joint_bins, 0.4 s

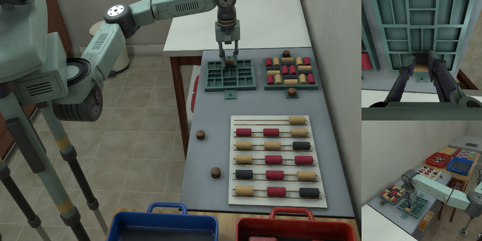R joints -66 100 84 84 81 96 89, 756 219 46, 3 -1 -100, -94 33 -3, 29. Torso joints 617. Base. Camera 372 -874 795, 12 74 -66, 96 -25 -11

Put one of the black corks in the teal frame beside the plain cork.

130 135 122 127 122 134 125 114 128 128 128 128
